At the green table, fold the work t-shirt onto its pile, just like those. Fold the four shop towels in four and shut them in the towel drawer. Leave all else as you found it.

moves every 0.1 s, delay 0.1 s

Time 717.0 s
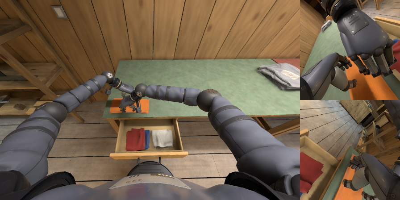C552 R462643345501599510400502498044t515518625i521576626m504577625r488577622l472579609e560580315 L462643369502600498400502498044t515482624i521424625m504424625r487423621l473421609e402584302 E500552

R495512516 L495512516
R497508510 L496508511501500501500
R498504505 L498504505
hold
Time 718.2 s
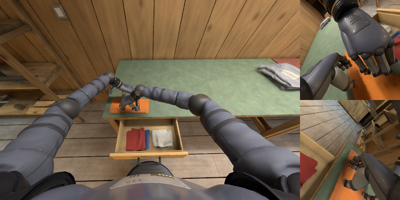C552 R460653352500599511400500498044t515518625i521576626m504577625r488577622l472579609e551586312 L459653376500600498400500498044t515482624i521424625m504424625r487423621l473421609e414585307 E500552

R500514501 L500513500
R500510500 L500510500
R500507500 L500507500
R500504500 L501504500
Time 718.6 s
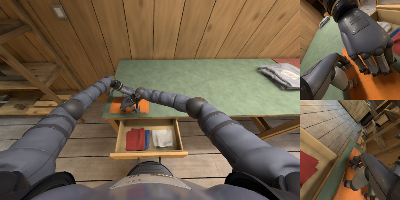C551 R459657352500599511400500498043t515518625i521575626m504577625r488577622l472579609e549588311 L459657376501600498400501498044t515483624i521424625m504424625r487423621l473421609e416587307 E500552

hold
Lm500500501
Ri500502500 Li501499500m500499501
R501503500t500505500i500496500m500496500r500495500l500497500 Lt500495500i500503500m500503500r500504500l500505500
Rt500506500i500495500m500495500l500496500 Li500504500m500504500r500505500l500506500
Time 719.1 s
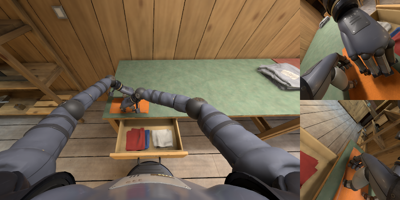C551 R459657352500599511400500498043t515518625i521575625m504576625r488576622l472578609e549588311 L459657377500600499400500498043t515483624i521425625m504425625r487424621l472422609e417587308 E500552

Rm500495500r500495500 Lt500495500m500504500l500506500
Rt500506500i500495500m500495500r500494500l500496500 Lt500496500i500504500m500504500r500504500l500506500
Rt500505500i500495500m500495500r500495500l500496500 Lt500496500i500504500m500504500r500504500l500505500
Rt500505500i500494500m500495500r500494500l500496500 Lt500496500i500504500m500504500r500504500l500505500
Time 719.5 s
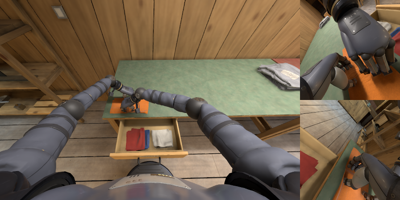C551 R459657352500599511400500498032t515523625i521571626m504570625r488569622l472574609e549588311 L459657377500600499400500498036t515479624i521429625m504429625r487429621l472429609e417587308 E500552

Rt500506500i500494500m500495500r500494500l500495500 Lt500495500i500504500m500504500r500504500l500505500
Rt500506500i500494500m500495500r500494500l500495500 Lt500495500i500504500m500504500r500504500l500505500
Rt500506500i500494500m500495500r500494500l500495500 Lt500495500i500504500m500504500r500504500l500505500
Rt500506500i500494500m500495500r500494500l500494500 Lt500494500i500504500m500504500r500504500l500505500
